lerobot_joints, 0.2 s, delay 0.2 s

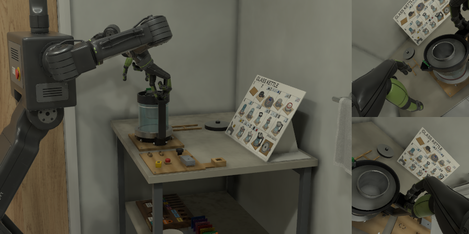R joints 108 8 -109 98 68 -79 106, 494 31 214, -1 0 -100, 98 -19 -1, 5, tips 16 38 124, 24 57 126, 6 57 126, -10 40 66, -22 39 59. L joints 48 50 -24 110 61 -92 15, 498 274 249, -2 2 -100, -94 35 2, 82, tips 15 2 125, 24 -96 125, 6 -95 126, -10 -40 66, -21 -39 59. Torso joints 453. Base. Camera -401 -1772 623, 46 86 -24, 88 -47 0
{"right_j1.pos": 107.5, "right_j2.pos": 7.9, "right_j3.pos": -108.5, "right_j4.pos": 98.3, "right_j5.pos": 68.5, "right_j6.pos": -79.4, "right_j7.pos": 105.6, "right_grip.pos": 5, "right_thumb_x.pos": 15.5, "right_thumb_y.pos": 37.7, "right_thumb_z.pos": 123.9, "right_index_x.pos": 23.5, "right_index_y.pos": 57.5, "right_index_z.pos": 125.6, "right_middle_x.pos": 6.0, "right_middle_y.pos": 57.1, "right_middle_z.pos": 125.6, "right_ring_x.pos": -9.6, "right_ring_y.pos": 40.2, "right_ring_z.pos": 65.8, "right_little_x.pos": -21.7, "right_little_y.pos": 39.3, "right_little_z.pos": 59.4, "left_j1.pos": 48.3, "left_j2.pos": 49.9, "left_j3.pos": -24.0, "left_j4.pos": 110.3, "left_j5.pos": 61.3, "left_j6.pos": -92.4, "left_j7.pos": 14.8, "left_grip.pos": 86, "left_thumb_x.pos": 15.3, "left_thumb_y.pos": 1.8, "left_thumb_z.pos": 124.7, "left_index_x.pos": 23.8, "left_index_y.pos": -95.7, "left_index_z.pos": 125.4, "left_middle_x.pos": 6.3, "left_middle_y.pos": -95.3, "left_middle_z.pos": 125.6, "left_ring_x.pos": -9.7, "left_ring_y.pos": -40.0, "left_ring_z.pos": 65.8, "left_little_x.pos": -21.1, "left_little_y.pos": -39.4, "left_little_z.pos": 59.5, "t1.pos": 453.3, "forward.pos": 0.0, "left.pos": 0.0, "turn_left.pos": 0.0}

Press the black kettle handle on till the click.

{"right_j1.pos": 105.4, "right_j2.pos": 7.5, "right_j3.pos": -109.9, "right_j4.pos": 97.5, "right_j5.pos": 66.6, "right_j6.pos": -78.3, "right_j7.pos": 106.2, "right_grip.pos": 8, "right_thumb_x.pos": 14.7, "right_thumb_y.pos": 34.5, "right_thumb_z.pos": 125.0, "right_index_x.pos": 23.5, "right_index_y.pos": 57.9, "right_index_z.pos": 125.9, "right_middle_x.pos": 6.1, "right_middle_y.pos": 57.5, "right_middle_z.pos": 125.8, "right_ring_x.pos": -9.6, "right_ring_y.pos": 40.4, "right_ring_z.pos": 66.3, "right_little_x.pos": -21.5, "right_little_y.pos": 39.0, "right_little_z.pos": 59.5, "left_j1.pos": 48.6, "left_j2.pos": 49.5, "left_j3.pos": -24.3, "left_j4.pos": 109.5, "left_j5.pos": 61.1, "left_j6.pos": -92.3, "left_j7.pos": 14.4, "left_grip.pos": 85, "left_thumb_x.pos": 15.4, "left_thumb_y.pos": 1.6, "left_thumb_z.pos": 124.7, "left_index_x.pos": 23.8, "left_index_y.pos": -95.8, "left_index_z.pos": 125.4, "left_middle_x.pos": 6.3, "left_middle_y.pos": -95.1, "left_middle_z.pos": 125.6, "left_ring_x.pos": -9.8, "left_ring_y.pos": -39.9, "left_ring_z.pos": 65.7, "left_little_x.pos": -20.9, "left_little_y.pos": -39.5, "left_little_z.pos": 59.5, "t1.pos": 452.9, "forward.pos": -0.1, "left.pos": 0.0, "turn_left.pos": 0.0}
